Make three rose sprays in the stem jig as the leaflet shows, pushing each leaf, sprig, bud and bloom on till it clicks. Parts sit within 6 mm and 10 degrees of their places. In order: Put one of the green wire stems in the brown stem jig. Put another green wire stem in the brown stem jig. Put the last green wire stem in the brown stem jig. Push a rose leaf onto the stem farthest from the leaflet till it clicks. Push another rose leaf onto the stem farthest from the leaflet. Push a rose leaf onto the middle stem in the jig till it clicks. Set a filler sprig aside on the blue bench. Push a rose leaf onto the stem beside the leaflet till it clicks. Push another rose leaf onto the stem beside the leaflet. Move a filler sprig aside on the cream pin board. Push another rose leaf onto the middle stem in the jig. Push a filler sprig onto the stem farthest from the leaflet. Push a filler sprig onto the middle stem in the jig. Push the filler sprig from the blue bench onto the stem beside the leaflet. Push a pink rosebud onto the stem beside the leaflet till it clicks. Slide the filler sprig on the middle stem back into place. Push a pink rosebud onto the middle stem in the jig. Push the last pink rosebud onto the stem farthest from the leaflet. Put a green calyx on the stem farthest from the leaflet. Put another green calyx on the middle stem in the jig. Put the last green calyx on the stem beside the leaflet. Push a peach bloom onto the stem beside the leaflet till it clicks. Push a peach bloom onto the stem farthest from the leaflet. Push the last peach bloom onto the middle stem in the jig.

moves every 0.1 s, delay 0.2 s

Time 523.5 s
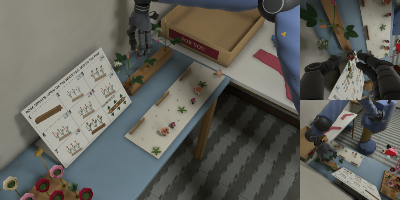C552 R485735502487597479554489416038t500469677i515529678m485530678e592631439

R502500498t500505500i500494500m500495500
Rt500505500i500494500m500495500
Rt500505500i500494500m500495500
Rt500505500i500494500m500495500
Rt500505500i500494500m500495500
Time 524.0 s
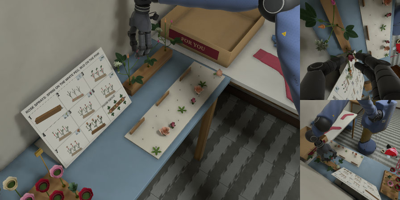C552 R485736502487597479554489416023t500476677i515521678m485522678e592631439

Rt500505500i500494500m500495500
Rt500505500i500494500m500495500
Rt500505500i500494500m500494500
Rt500500499i500499500m500494500
Rt500499500m500494500
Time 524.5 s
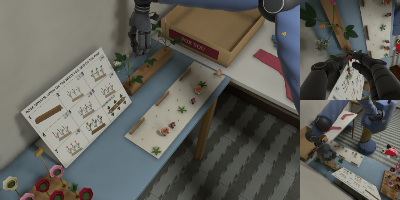C552 R485736502487597479554489416010t500483677i515515679m485515678e592631439

Rm500494500
Rt500501500i500497499m500499500
Rt500504499i500495499m500499499
hold
Rt500504499m500499499
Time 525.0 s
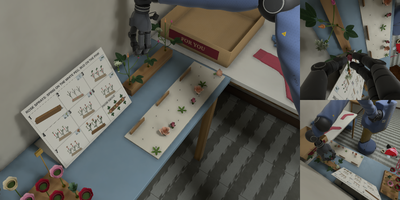C552 R485736502487597479554489416007t500482677i515514679m485509678e592631439

hold
Ri500495498
hold
hold
R501499500
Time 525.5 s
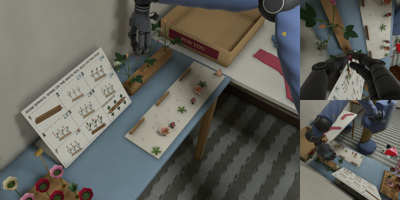C552 R485736502487597479554489416005t500484677i515513679m485509677e592631439

R501499502
R501499504
R500499505
R500499506
R500499506
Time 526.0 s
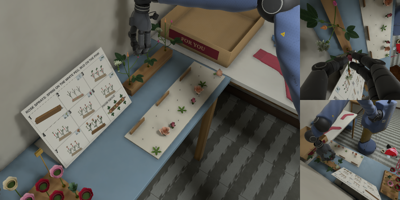C552 R485736503487597479554489417005t500483677i515513679m485509677e591632440

R499499506
R498499505
R497498505
R497498504
R497498503
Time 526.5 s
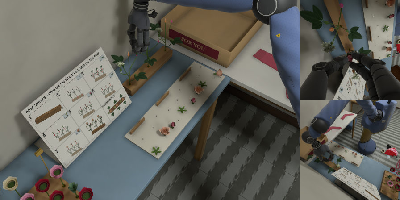C552 R483736507488597478554488417005t500484677i515513679m485509677e588634441

R498498501
hold
hold
Rt500503499m500499500
hold
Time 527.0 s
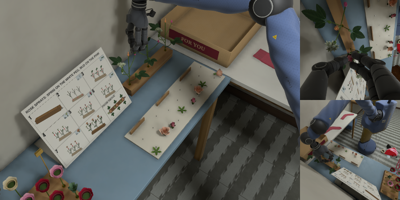C552 R482736508487597479554488416005t500484677i515513679m485509677e587635441

hold
R502500499t500504498i500495498
R502501500500500501500t500505498i500494498m500499499
R502501500499500503500
R503501501497500504500
R502501501497500500500m500499500
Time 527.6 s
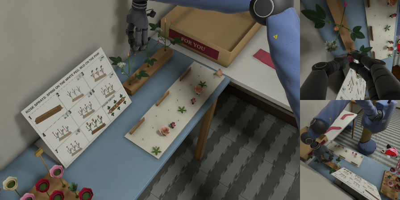C552 R482737508485596477554489417003t500485676i515513679m485507676e589636442

R499502501498500495500
R497502498501500494500
R498502496505500496500
R502500496507500500500
R504500496506500503500
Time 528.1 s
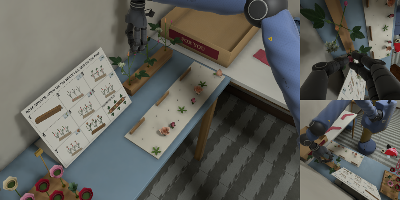C552 R481737508491597479553487416002t500486675i515513679m485506677e583637440

R503500499501500504500
R502500501496500502500
R501501502
hold
hold
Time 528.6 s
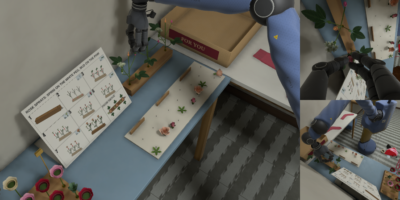C552 R482737508487597479554489416002t500486676i515513679m485506677e587636441

hold
hold
hold
hold
R501499499
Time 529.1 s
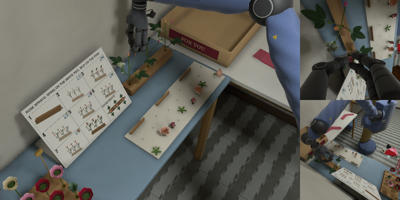C552 R482737508487597479554489416002t500485676i515513679m485506677e587636441

R501497499
R502496499
R502495499
hold
R501496499
R501497499
hold
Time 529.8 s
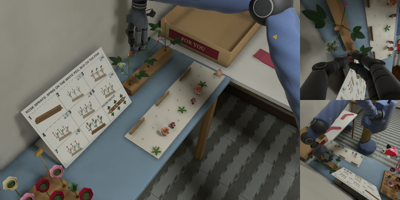C552 R482736508487597479554489416002t500485676i515513679m485506677e587635441

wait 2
R502499499
R502500499
R501501499
R501501499
hold
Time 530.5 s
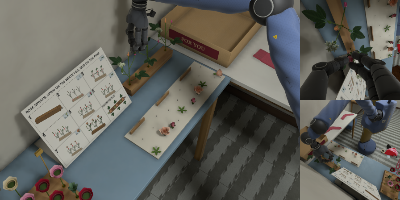C552 R482737508487597479554489416002t500485676i515513679m485506677e587635441

hold
Rt500503499i500493497
hold
hold
Rt500501500i500497499
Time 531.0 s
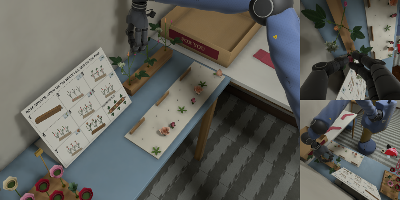C552 R482737508487597479554489416002t500485676i515513679m485506677e587635441

Rt500501500i500500501
Rt500498500i500502500m500502500
Rt500497500i500503500m500503500
Rt500496500i500504499m500505500
Rt500492500i500509500m500512501
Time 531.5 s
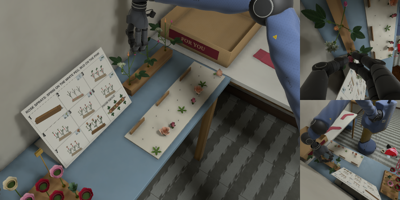C552 R482737508487597479554489416004t500484676i515515679m485507677e587635441

Rt500490500i500510499m500516501
Rt500493500
hold
hold
Rm500502500
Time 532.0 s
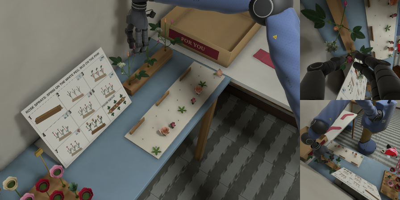C552 R482737508487597479554489416028t500474676i515525678m485523677e587635441

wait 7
R501499500t500504500i500496500m500496500
R500499500
R499500500i500496500
R499500500t500504500i500496500m500496500
Ri500496500m500496500
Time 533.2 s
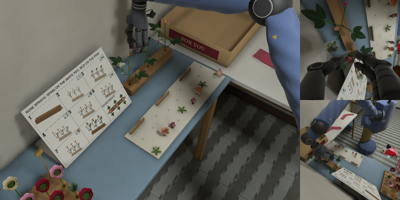C552 R482737508487597479554489416023t500477676i515523678m485522678e586636441

Rt500504500i500496500
Rt500504500i500496500m500496500
Ri500496500m500496500
Rt500504500i500496500
Ri500495500m500496500
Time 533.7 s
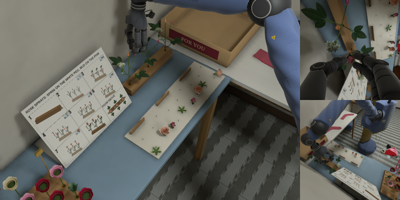C552 R481738508487597479554489416013t500482676i515517678m485517678e586636442

Rt500499500i500501500m500496500
Ri500501500
Rt500498500m500496500
Rm500496501
hold
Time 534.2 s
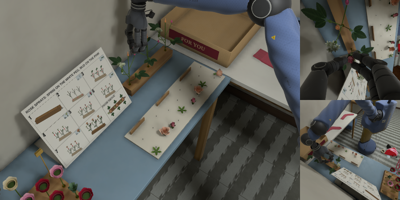C552 R481738508487597479554489416010t500482676i515517678m485512678e586636442

Ri500499500m500501500
Rt500504499i500496499m500499499
Rt500503501i500496500m500497500
Rt500504500i500495500
Rt500501499i500498499m500499499
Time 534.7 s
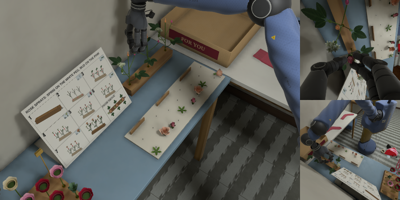C552 R481738508487597479554489416007t500483676i515516678m485510678e586636442

Rt500502498i500497498
R501497499t500504499i500494498m500497499
Rt500505499
R501495499
R502494499
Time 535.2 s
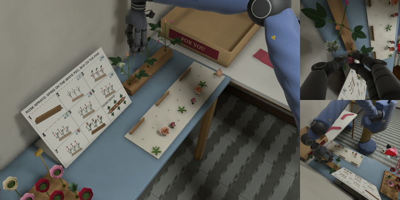C552 R481738508487597479554489416003t500484676i515515679m485506677e586636441

hold
R502496499
hold
hold
hold
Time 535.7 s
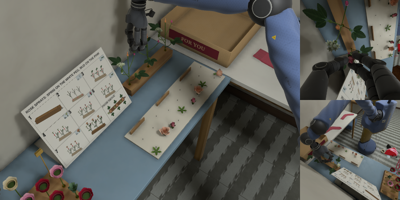C552 R481736508487597479554489416002t500485676i515515679m485504677e586636441

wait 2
R501499500
hold
R501501500
R501501500
R501501499
R501500499
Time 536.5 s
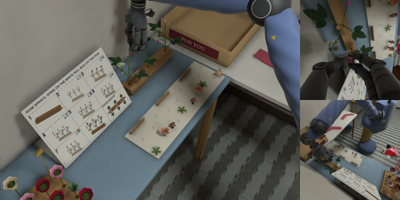C552 R481737509487597479554489416002t500485676i515514679m485504677e586636441

hold
hold
hold
Rt500502500i500497499
Rt500501500i500499500
Rt500498500i500502500m500502500
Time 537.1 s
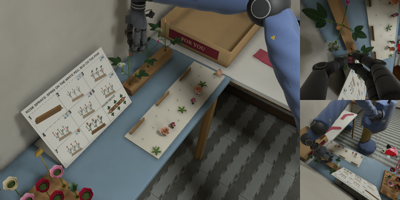C552 R481738508487597479554489416002t500485676i515515679m485504677e586636442

Rt500497500i500503500m500503500
Rt500496499i500504499m500505500
Rt500492500i500507500m500513501
Rt500492500i500507500m500516501
Rt500495501i500505500
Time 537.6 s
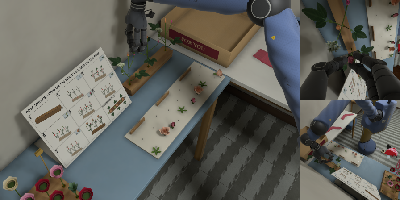C552 R481738508487597479554489416009t500481676i515518679m485508677e586636442

Rt500498500m500508500
hold
hold
hold
hold
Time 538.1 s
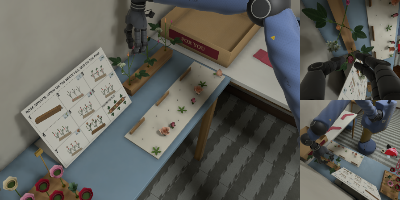C552 R481738508487597479554489416026t500475677i515524679m485523678e586636442

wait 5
R501497499t500505500i500494499m500495500
R500496500
R500495500t500505500i500494500
R501495499t500505500i500495500m500495500
R501496499t500505500i500495500m500495500
Rt500505500i500495500
Rt500505500i500495500m500495500
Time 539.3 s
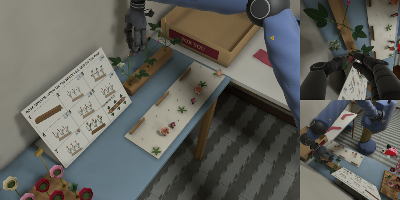C552 R480737509487597479554489416011t500482677i515516678m485516678e585636441

Rt500499500i500500499m500495500
Ri500500499m500495500
Rm500495500
Rt500502499i500499500m500500499
Rt500505498i500497499m500499499
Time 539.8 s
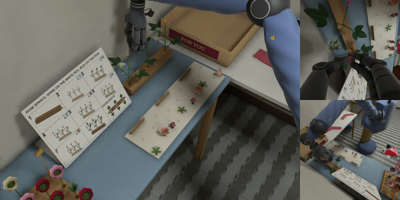C552 R480737509487597479554489416008t500483677i515516678m485510678e585636441

hold
Rt500503499
hold
hold
hold
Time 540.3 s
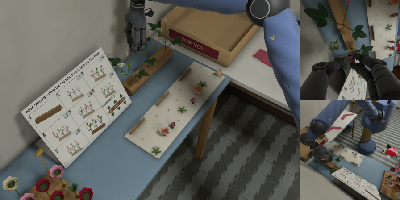C552 R480737509487597479554489416005t500485676i515516678m485509677e585636441

Ri500496499
hold
hold
hold
hold
hold
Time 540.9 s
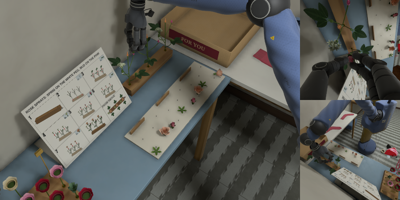C552 R480737509487597479554489416004t500485676i515515678m485509677e585636441

R502498499500500499500
R502498499500500496500
R503498498500500493500
R503498497500499491500
R503498498500499492500
R503498498500500494500
hold
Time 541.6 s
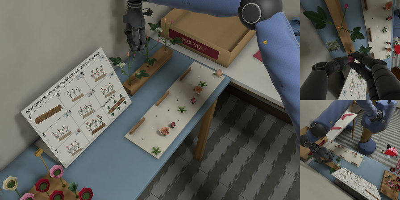C552 R481737508498598479553483417004t500485676i515515678m485509677e576638436

R502498499500500499500
hold
hold
Rt500503500
Ri500496499
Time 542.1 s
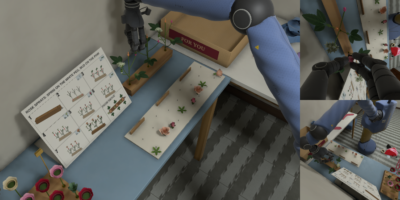C552 R482737508502598479552481417004t500485676i515515678m485509677e573639435

Ri500495498
Rt500503499i500494498m500498500
hold
R502499499
R502500499t500504499i500494498
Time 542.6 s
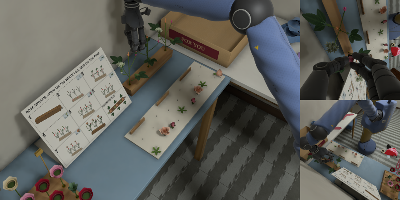C552 R482737508502598479552481417003t500486677i515515678m485508677e573639435

R502500500499500501500
R502499500497500502500
R501500501496500499500i500493498
R500500501497500496500m500499500
R498500498501500495500
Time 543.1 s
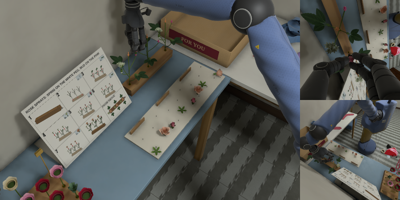C552 R482737508500597476552480417002t500487677i515515678m485507677e573640437

R499499496505500496500
R502498495507499500500
R504499496507499504500
R506499499503500507500
R505499501498501508500
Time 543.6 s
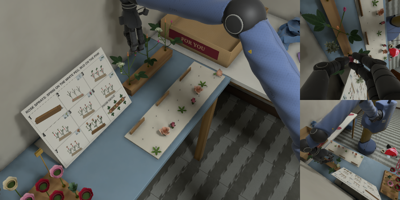C552 R482738508505598482552482416001t500487677i515514678m485506677e571637432

R503500503493500505500
R501499503492500500500
R499499500497500497500
R499499497503500496500
hold
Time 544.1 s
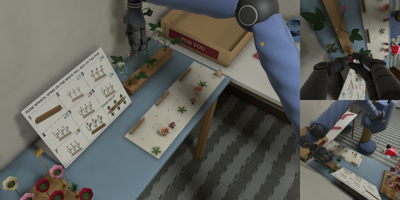C552 R482738509498597475553480417001t500487677i515514678m485506677e575640438

R501499497502500499500
hold
hold
R501498499
R502497499
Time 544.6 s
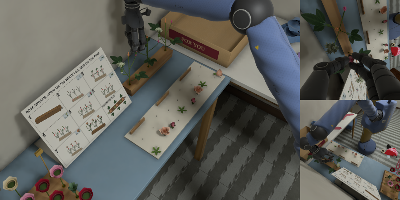C552 R482738508502598479552481417001t500487677i515514678m485506677e573639435

R502495499
R501494499
R501494499
R501495499
hold
hold
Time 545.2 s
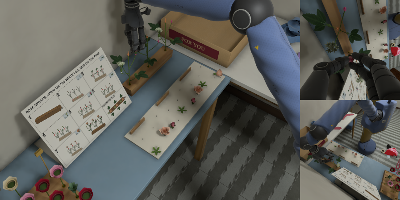C552 R482736508502598479552481417001t500487677i515514678m485506677e573638435

hold
hold
R502498499
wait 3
R501499499
R501501499
R502502499
R502502499
hold
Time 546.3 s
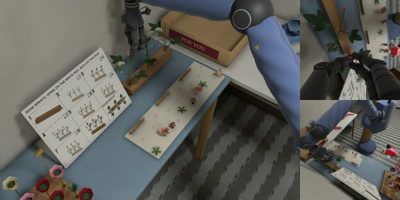C552 R482737508502598479552481417001t500487677i515514678m485506677e573639435

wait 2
Rt500502499i500497499
Rt500499500i500499500
Rt500498500i500502500m500502500
Rt500497500i500503500m500503500
Rt500496500i500504500m500505500
Rt500493500i500508500m500513501
Rt500486500i500518500m500521501
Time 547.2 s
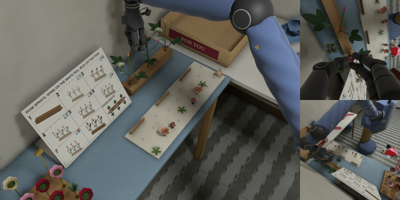C552 R482738508502598479552481417005t500484677i515516678m485508677e573639435

Rt500485500i500521499m500526500
Ri500512499m500515500
Ri500502500m500506501
Ri500496501m500500501
Ri500497500m500499500
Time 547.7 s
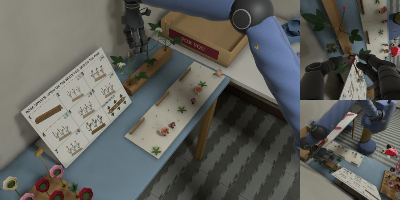C552 R482738508502598479552481417044t500468677i515536678m485533678e573639435

Ri500498500
hold
R501497499
R501495499
R501490499
R501484499
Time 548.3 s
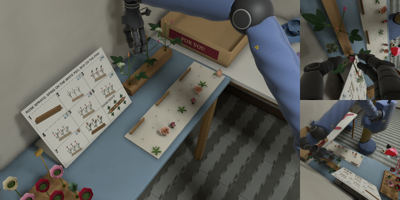C552 R482737508502598479552481417043t500467677i515532678m485532678e573639435

R502480500500503500500
R502479500500509500500
R503482500500517500500
R503488500501525500500
R503492500501530500500
